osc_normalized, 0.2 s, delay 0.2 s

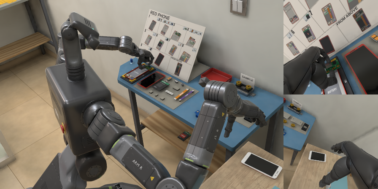R 429 -425 248, 0 0 -100, 100 0 0, 96, tips 15 -12 123, 21 106 124, 4 106 125, -13 107 122, -28 104 102. L 489 403 30, 3 1 -100, -96 -26 -3, 13, tips 17 -27 107, 18 -65 108, 6 -45 64, -10 -41 58, -21 -41 52. Base. Camera -128 -988 993, 30 74 -60, 88 -45 -12

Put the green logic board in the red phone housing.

[0.000, 0.000, 0.000, 0.000, 0.000, 0.000, -1.00, 0.000, 0.000, 0.000, 0.000, 0.000, 0.000, 0.000, 0.000, 0.000, 0.000, 0.000, 0.000, 0.000, 0.000, 0.000, -0.003, 0.012, -0.034, 0.007, -0.005, -0.001, 1.00, 0.000, 0.000, 0.000, 0.000, 0.000, 0.000, 0.000, 0.000, 0.000, 0.000, 0.000, 0.000, 0.000, 0.000, 0.000, 0.000, 0.000, 0.000]
